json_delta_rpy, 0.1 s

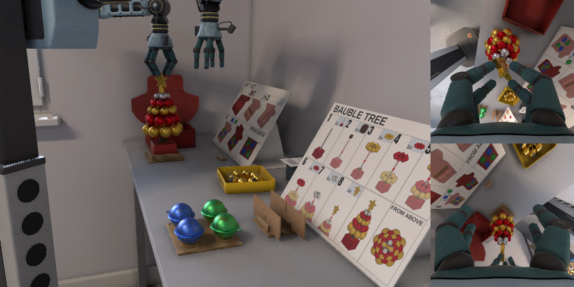R 500 -233 1111, 0 0 -100, -100 -9 0, 100, tips 19 -58 131, 19 58 131, -19 58 131, -19 -58 131. L 482 -40 1080, 0 0 -100, 91 -41 0, 21, tips 19 19 131, 19 -19 131, -19 -19 131, -19 19 131. Base. Camera -596 -904 1168, 83 49 -25, 51 -86 0

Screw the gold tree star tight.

{"right": {"grip": 0.90}, "left": {"position": {"x": -0.1, "y": -0.1, "z": -4.3}, "rotation": {"roll": 0.0, "pitch": 0.0, "yaw": 5.1}, "grip": 0.13, "thumb": {"thumb_x": 0.0, "thumb_y": -5.1, "thumb_z": 0.0}, "index": {"index_x": 0.0, "index_y": 4.7, "index_z": 0.1}, "middle": {"middle_x": 0.0, "middle_y": 4.6, "middle_z": -0.1}, "ring": {"ring_x": 0.0, "ring_y": -4.4, "ring_z": 0.1}}}
